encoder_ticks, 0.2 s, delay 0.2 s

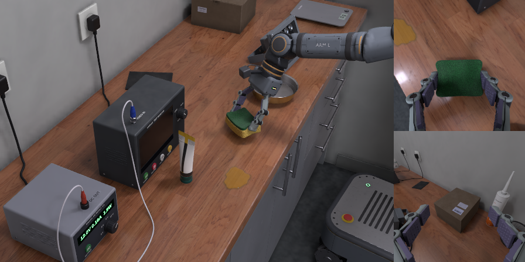R joints 24 20 83 79 -59 121, 676 -178 297, 65 71 -27, 74 -67 -1, 106. L joints -17 54 90 23 -62 76, 402 582 49, 22 44 -87, 90 -44 0, 77. Torso joints 876. Camera -135 1635 910, 44 -66 -61, -83 -56 2
2316,2275,2990,2945,1374,3429,106,1852,2659,3072,2315,1342,2914,77,876

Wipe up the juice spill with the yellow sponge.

2317,2275,2989,2944,1374,3429,106,1654,2894,3010,2511,1550,3001,76,876
